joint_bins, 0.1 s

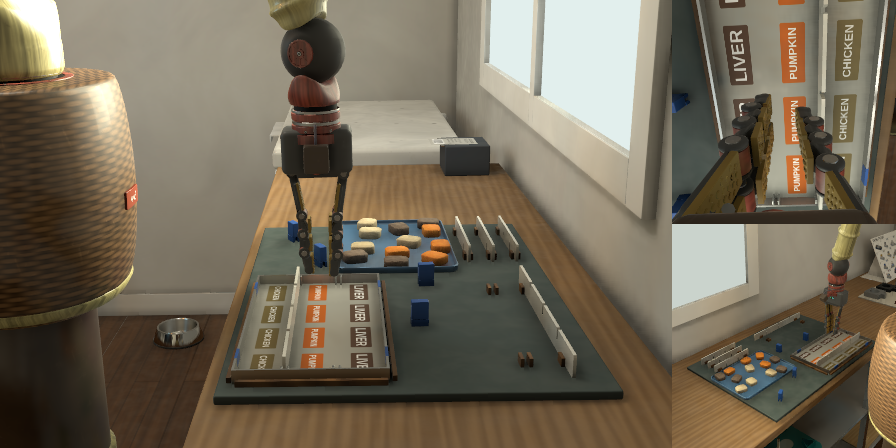R joints 20 27 43 91 1 18 68, 504 -167 114, 1 0 -100, -100 -3 -1, 20. Torso joints 423. Camera 583 -1283 487, -5 96 -28, 100 5 -2

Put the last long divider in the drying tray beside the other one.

125 136 123 117 128 136 132 39 128
